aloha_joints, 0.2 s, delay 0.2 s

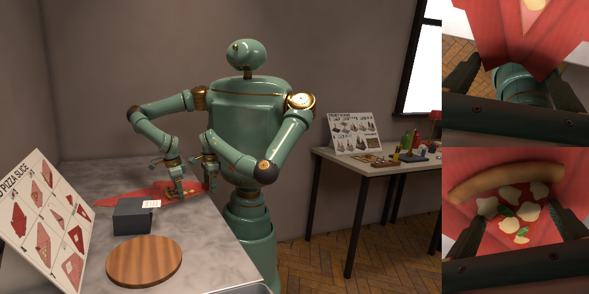R joints 79 47 -100 121 -129 86 90, 345 -160 15, -15 13 -98, -64 -77 0, 87. L joints 57 -2 -89 110 102 -135 -62, 244 -72 22, -2 2 -100, -64 -77 0, 88. Torso joints 299. Base. Camera 1150 512 506, -83 -49 -27, -52 86 3
[0.996, -0.039, -1.555, 1.926, 1.786, -2.356, -1.087, 0.80, 1.382, 0.828, -1.738, 2.117, -2.245, 1.492, 1.570, 0.79, 0.299, 0.000, 0.000, 0.000]

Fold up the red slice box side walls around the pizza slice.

[1.024, -0.047, -1.552, 1.930, 1.815, -2.358, -1.075, 0.73, 1.362, 0.826, -1.740, 2.106, -2.245, 1.471, 1.569, 0.78, 0.298, 0.000, 0.000, 0.000]
